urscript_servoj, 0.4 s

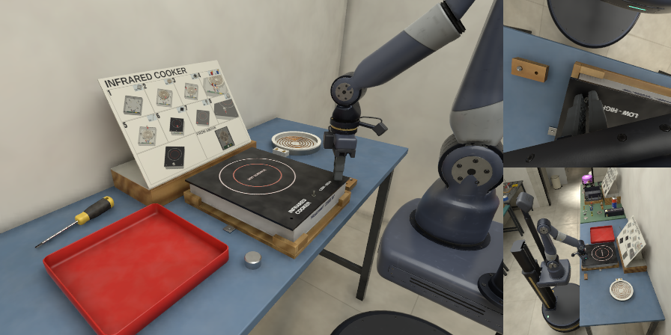R joints -8 11 121 0 49 -26, 326 39 79, -1 0 -100, -55 84 1, 8. Torso joints 461. Base. Camera 43 746 466, 56 -69 -45, -78 -63 0
servoj([-0.1402, 0.1890, 2.1064, 0.0066, 0.8535, -0.4465])
rq_move(237)
set_torso([0.461])
set_base([0.000, 0.000, 0.0000])

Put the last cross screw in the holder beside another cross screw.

servoj([-0.1394, 0.1877, 2.1086, 0.0095, 0.8489, -1.3075])
rq_move(255)
set_base([0.000, 0.000, -0.0001])
